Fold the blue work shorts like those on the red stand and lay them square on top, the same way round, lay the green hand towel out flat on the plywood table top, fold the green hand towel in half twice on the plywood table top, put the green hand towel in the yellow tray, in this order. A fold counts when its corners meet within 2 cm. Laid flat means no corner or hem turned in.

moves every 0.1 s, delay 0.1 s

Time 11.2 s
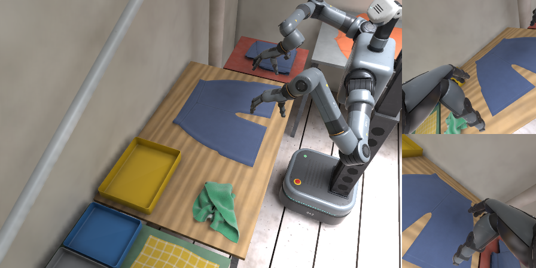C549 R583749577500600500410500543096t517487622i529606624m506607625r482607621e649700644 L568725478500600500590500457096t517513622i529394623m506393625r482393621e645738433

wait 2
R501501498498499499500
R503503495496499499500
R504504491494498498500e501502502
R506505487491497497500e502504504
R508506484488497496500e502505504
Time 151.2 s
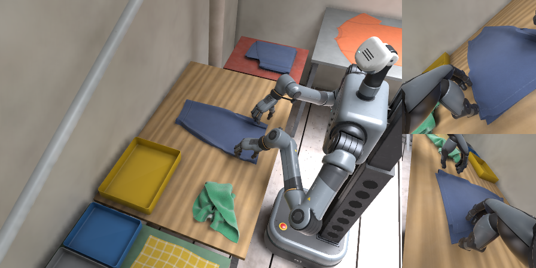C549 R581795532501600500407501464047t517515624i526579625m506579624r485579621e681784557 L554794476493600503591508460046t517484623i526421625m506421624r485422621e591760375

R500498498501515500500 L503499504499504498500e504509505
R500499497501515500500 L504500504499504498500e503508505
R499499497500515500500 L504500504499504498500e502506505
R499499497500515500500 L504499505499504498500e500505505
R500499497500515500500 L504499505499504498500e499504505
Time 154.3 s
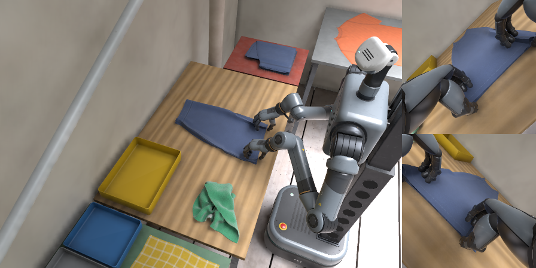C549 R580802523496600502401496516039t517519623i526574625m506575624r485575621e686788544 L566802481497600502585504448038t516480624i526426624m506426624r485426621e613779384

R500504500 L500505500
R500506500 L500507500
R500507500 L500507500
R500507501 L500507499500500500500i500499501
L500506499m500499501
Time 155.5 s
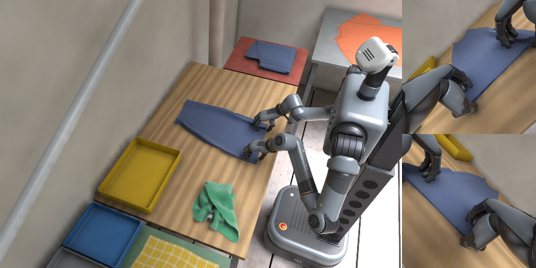C549 R580803523495600502401495516038t517520624i526574624m506574625r485575621e686788544 L566803481495600503585505448038t517481623i526426625m506426625r485426621e614779383

Li500498500
Rt500503499m500498500r500499500 Lt499499500i500501500m500501500r500502500
R499504501t500506500i500496501m500495500r500495500 L499504500t499495500i500505500m500505500r501506500
R498504501i500496500 L498504501
R497504501t500505500i500495500m500495500r500495500 L498504501t500496500i499505500m500505500r501506500
R498504501t500505500i499494500m500495500r500495500 L498504501t500496500i499506500m500505500r501506500
R498504501t500506500m500495500r500495500 L498504501t500496500m500505500r501506500
R497504501i499494500m500495500r500495500 L498505501t500496500i499506500m500505500r501506500
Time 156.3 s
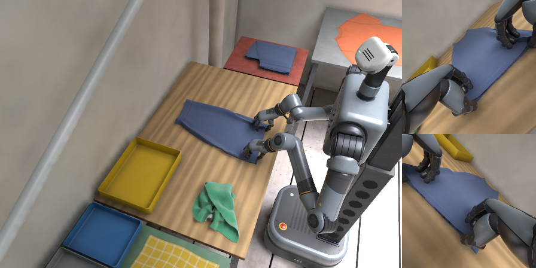C549 R579803523495600502401495516029t517525624i526570625m506570625r486568621e686788544 L565803482495600503585506448028t517476623i525431625m506432625r486434621e614779384

Rt500506500i499493500m500494500r500495500 L498505500t500496500i499506500m500505500r501506500
R498503501t500507500i499493500m500495500r500495500 L498504500t500495500i499507500m500505500r501506499
R498504501t500507499i499492499m500494499r500495500 L498504500t500495500i499507499m500505500r501506499
R497504501t500508499i499491499m500494500r500495500 L498505501t500494500i499508499m500505500r501506500
R497504501i500496499m500495500r500495500 L498505501t500494500i499508499m500505500
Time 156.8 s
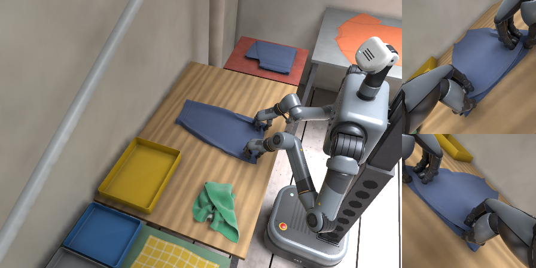C549 R578803524495600502401495516015t517531625i525563626m506563625r486561621e684789544 L564803482495600503585505448016t516471624i525438626m506438625r487443621e613779385

R498504501t500502499m500495500r500495500 L498504500t500493500i500502500m500505500r500505500
R499503501m500494499r500495500 Lt501497499i500501499m500506500r501506500
Rm500494500r500495500 Lm500506500
R500504500m500495500r500495500 Lm500506499
R500504500m500494500r500495500 Lt501488497i500506498m500503498r500499499
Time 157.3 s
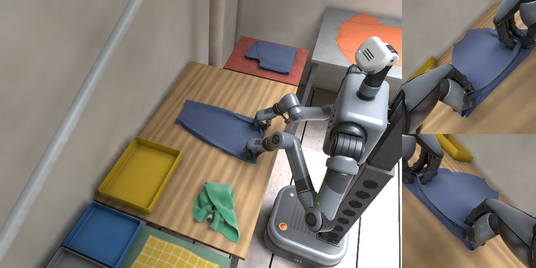C549 R577803524495600502401495516007t517533624i525559625m506556625r487553621e683789544 L563803483496600503585505448008t517468624i525442625m506445625r487451622e612780385

Rt501511497i500494498m500497498r500499500 Lt502473490i499514495m500506496
Rt503526490i499486495m500493496 Lt505462482i498520491m500510494
Rt505537482i498480491m500490494 Lt505464481i498519491r500499500
Rt505535481i498481491m500489494 L500504500
Rm500488494 Lt505465481i498520491m500512495
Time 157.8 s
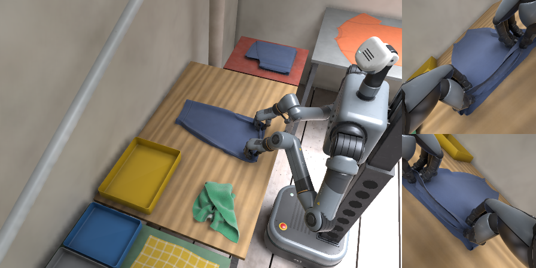C549 R577803524495600502401495516000t517539622i524555624m506554624r487550621e683789544 L563803483496600503585505448000t517462623i524445624m506446624r487450621e612780385

Ri498481491r500499500 Lt505464481r500501500
Rt505534481 Li498520490m500513494
Ri498480491m500487494 Li498521490r500502500
Lt505463480
R500503501 L499503499
R500501501t505535481m500486494r500499500 L499502499m500513494
R500498501 L499499500
R499496501i498480490 L498496500
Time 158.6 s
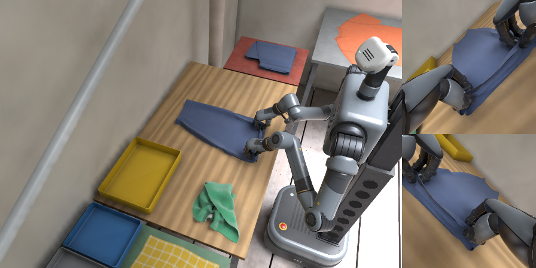C549 R577803524495600502401495516000t517539622i524555624m506555625r487550621e683789544 L563803483496600502585505448000t517462623i524445624m506446625r487451621e612780386

R498494501r500499500 L498493500m500514493
R498491501t506536481 L497491501r500501500
R498490501 L497491501
R497491501i498479490m500485493 L497491501
R496491501 L497491501
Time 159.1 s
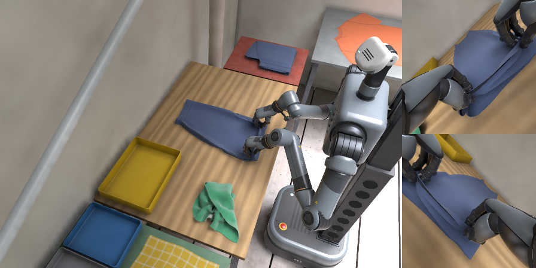C549 R576799524496600502401496516000t517539623i524555624m506555626r487549621e680789544 L562799483496600502585504448000t517462623i524445624m506446625r487452621e610780387

R496491501r500499500 L496491501
R496492501t506536480m500485492 L496492501
R497493501 L496493501
R497494501 L497494501
R497496501 L498496501
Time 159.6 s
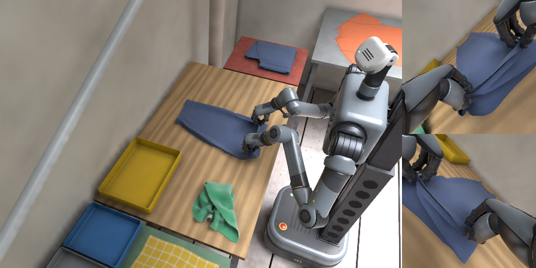C549 R574795525496600502401496516000t517539623i524555624m506554626r487548621e676789544 L560794484496600502585504448000t517462623i524445624m506446625r487452621e607780389

R499498501 L499498501
R500499501
hold
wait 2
R501501500
R502503500 L501502499
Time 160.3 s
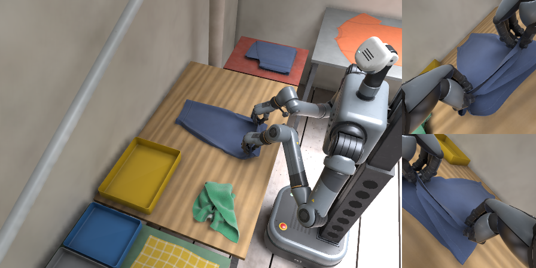C549 R573794525496600502401496516000t517539623i524555624m506554626r487548621e674789544 L559794484496600502585504448000t517462623i524445624m506446625r487452621e606781390

R503505499500501500500 L502503499
R504506499 L503504499
R504507499500501499500 L503505499
R504508499500501499500 L503506499
R505509499 L503506499
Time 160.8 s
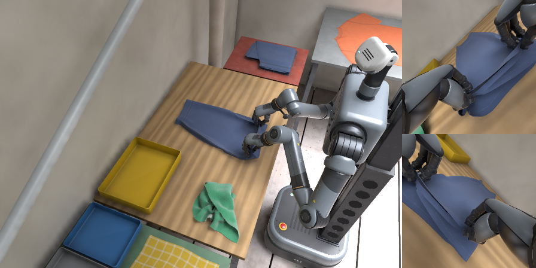C549 R575797525497600502402496517000t517539623i524555624m506554626r487548621e677789544 L561796484496600502585504448000t517462623i524445624m506446625r487452621e607781389

R505508500500501500500 L503505499
R504507500500502500500 L503505499
R504507499 L502505498
R503506499 L502504498501500500500
R503504500
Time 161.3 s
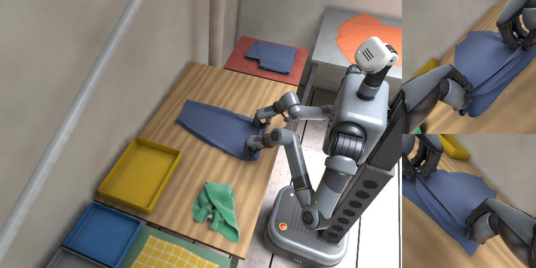C549 R577801524497600502402496519000t517539623i524555624m506554626r487548621e681789543 L562798483496600502585504448000t517462623i524445624m506446625r487452621e610780388

L501501500
hold
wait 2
Rt505532483i499482491m500488493r500502500
R501499500t502514494i500495497m500499497r499511501
R501498501500501499500t500492500i501510500m500512499r499515500
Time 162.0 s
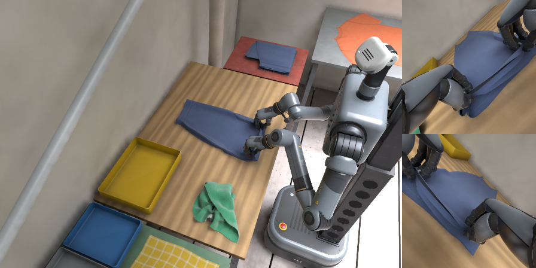C549 R578802524497600502402496519000t517539623i524555624m506555626r487548621e682789543 L562799483496600503585505448000t517462623i524445624m506446625r487452621e610780387

R501498501t500483501i501515501m500513499r498517500
R499498501499500500500t500480501i501516501m500515500r499510499
R498498501t500488501i501509500m500508500r499509500
R497499501t500496500i500502500m500503500
R496500502
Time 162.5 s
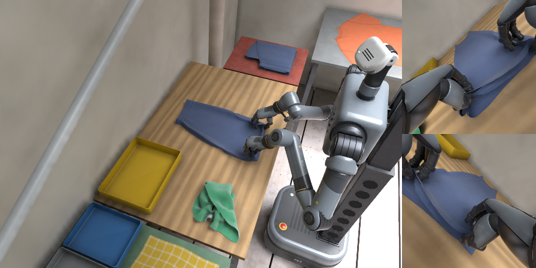C549 R578801525497600501402497520033t517522623i526572625m506571624r486567621e681789543 L562799483496600503585505448000t517462623i524445624m506446625r487452621e610780387

R497501501t500501500
R498502501
R499503501
R499503501
hold
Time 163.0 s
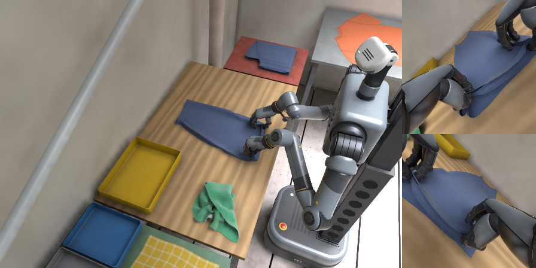C549 R576801525497600501402497520032t517523623i526571625m506571624r485570621e680789543 L562799483496600503585505448000t517462623i524445624m506446625r487452621e610780387

R500501500
hold
hold
hold
R500502500
R500505500
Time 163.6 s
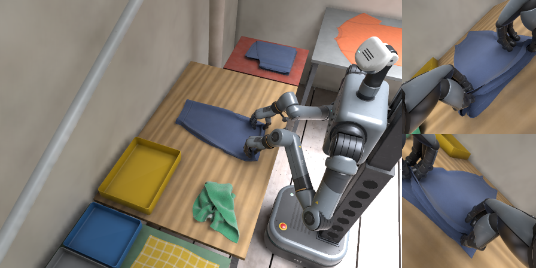C549 R576802526497600501402497520032t517523623i526571625m506571624r485571621e681789543 L562799483496600503585505448000t517462623i524445624m506446625r487452621e610780387

R500507500
R500508500
R500508500
R500507500m500499501
R500506500
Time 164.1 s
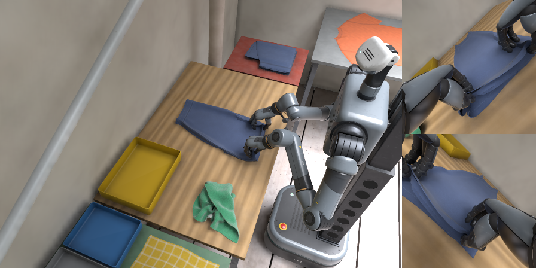C549 R576803525496600501402496520032t517523623i526571625m506571624r485571621e681789543 L563799483496600503585505448000t517462623i524445624m506446625r487452621e610780387

R500505500
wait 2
R500504500
Rr500501499
hold
Rt501501501
hold
Rt500505500i500495500m500494500r500496501
R499505500t500506500
R498505500t500507500i499494500m500494500r500496500
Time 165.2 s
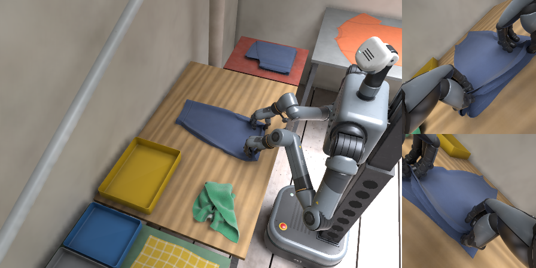C549 R576803525497600501402497520030t517523624i526570625m506569625r485571621e681789543 L562799483496600503585505448000t517462623i524445624m506446625r487452621e610780387

R498504501i499494500m500494500r500494500
R498504501t500502499i499494499m500494499
R498505501i499493499m500493499r500495500
R498505501i499494499m500494499r501494500
R498504501m500495500r500495500
